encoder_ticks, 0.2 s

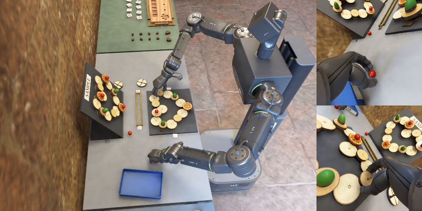R joints 77 52 -100 112 47 -45 47, 506 -138 38, 0 0 -100, 86 51 0, 41, tips 12 12 105, 20 66 105, 6 66 105, -8 36 47, -18 35 43. L joints 91 59 -121 94 80 -23 11, 553 280 18, 0 0 -100, -87 50 0, 29, tips 13 -18 104, 20 -60 105, 5 -60 105, -8 -34 55, -18 -33 50. Torso joints 696. Base. Camera 598 868 1259, -5 -60 -80, -100 7 1
2923,2640,906,3324,2578,1536,2588,41,12,12,105,20,66,105,6,66,105,-8,36,47,-18,35,43,3078,2718,676,3113,2962,1784,2176,29,13,-18,104,20,-60,105,5,-60,105,-8,-34,55,-18,-33,50,696,0,0,2048

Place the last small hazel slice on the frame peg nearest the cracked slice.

2923,2640,906,3324,2578,1536,2588,43,12,12,105,21,67,105,6,67,105,-9,36,47,-18,35,43,3076,2717,675,3111,2960,1786,2177,22,13,-22,104,20,-55,105,5,-55,105,-8,-34,55,-18,-33,50,696,0,0,2048
